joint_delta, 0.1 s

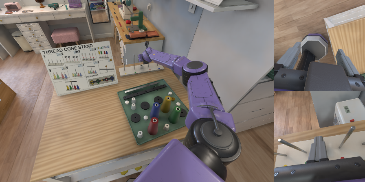R joints 85 60 77 53 59 34 31, 694 -635 105, 68 -36 -64, -47 -88 0, 0. L joints 136 67 55 119 74 109 -134, 427 278 228, 0 0 -100, 56 -83 0, 94. Torso joints 687. Base. Camera 108 -52 642, 50 -45 -74, -67 -74 0

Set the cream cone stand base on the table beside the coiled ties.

B500500500
